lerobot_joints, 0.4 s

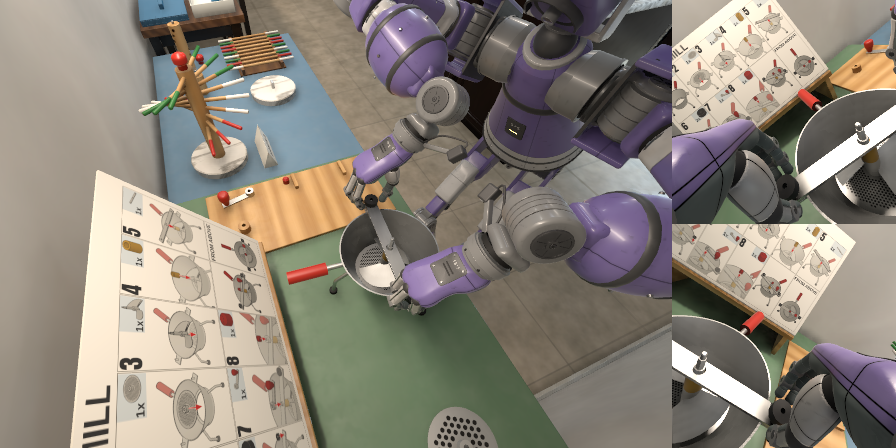R joints 150 22 -110 112 -105 86 -66, 518 -41 959, 0 0 -100, 91 -42 0, 32, tips 15 23 124, 24 70 126, 7 70 125, -10 41 60. L joints 128 50 -88 99 78 -62 28, 600 158 958, 0 1 -100, -91 42 0, 31, tips 15 -23 125, 24 -69 125, 6 -69 125, -11 -42 60. Torso joints 338. Base. Camera 823 220 1448, -35 -44 -83, -78 63 0
{"right_j1.pos": 149.5, "right_j2.pos": 21.9, "right_j3.pos": -110.1, "right_j4.pos": 111.8, "right_j5.pos": -104.6, "right_j6.pos": 86.2, "right_j7.pos": -66.5, "right_grip.pos": 33, "right_thumb_x.pos": 15.0, "right_thumb_y.pos": 23.4, "right_thumb_z.pos": 124.4, "right_index_x.pos": 23.7, "right_index_y.pos": 70.0, "right_index_z.pos": 125.6, "right_middle_x.pos": 6.6, "right_middle_y.pos": 69.9, "right_middle_z.pos": 125.4, "right_ring_x.pos": -9.7, "right_ring_y.pos": 40.6, "right_ring_z.pos": 60.5, "left_j1.pos": 128.3, "left_j2.pos": 49.9, "left_j3.pos": -88.3, "left_j4.pos": 99.1, "left_j5.pos": 78.0, "left_j6.pos": -62.4, "left_j7.pos": 28.0, "left_grip.pos": 32, "left_thumb_x.pos": 15.5, "left_thumb_y.pos": -23.4, "left_thumb_z.pos": 124.7, "left_index_x.pos": 23.8, "left_index_y.pos": -69.2, "left_index_z.pos": 125.3, "left_middle_x.pos": 5.7, "left_middle_y.pos": -69.3, "left_middle_z.pos": 124.9, "left_ring_x.pos": -10.7, "left_ring_y.pos": -41.6, "left_ring_z.pos": 60.2, "t1.pos": 337.6, "forward.pos": 0.0, "left.pos": 0.0, "turn_left.pos": 0.0}

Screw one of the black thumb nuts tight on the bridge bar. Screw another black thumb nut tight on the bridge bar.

{"right_j1.pos": 147.5, "right_j2.pos": 37.9, "right_j3.pos": -109.1, "right_j4.pos": 117.2, "right_j5.pos": -107.3, "right_j6.pos": 57.7, "right_j7.pos": -116.6, "right_grip.pos": 33, "right_thumb_x.pos": 15.2, "right_thumb_y.pos": 23.5, "right_thumb_z.pos": 124.5, "right_index_x.pos": 23.7, "right_index_y.pos": 70.1, "right_index_z.pos": 125.6, "right_middle_x.pos": 6.6, "right_middle_y.pos": 70.0, "right_middle_z.pos": 125.4, "right_ring_x.pos": -9.7, "right_ring_y.pos": 40.6, "right_ring_z.pos": 65.5, "left_j1.pos": 130.5, "left_j2.pos": 39.6, "left_j3.pos": -91.0, "left_j4.pos": 101.2, "left_j5.pos": 60.2, "left_j6.pos": -89.4, "left_j7.pos": 84.9, "left_grip.pos": 32, "left_thumb_x.pos": 15.1, "left_thumb_y.pos": -23.6, "left_thumb_z.pos": 124.7, "left_index_x.pos": 23.8, "left_index_y.pos": -69.3, "left_index_z.pos": 125.3, "left_middle_x.pos": 6.7, "left_middle_y.pos": -69.5, "left_middle_z.pos": 124.9, "left_ring_x.pos": -9.7, "left_ring_y.pos": -40.6, "left_ring_z.pos": 65.3, "t1.pos": 337.5, "forward.pos": 0.0, "left.pos": 0.0, "turn_left.pos": 0.0}
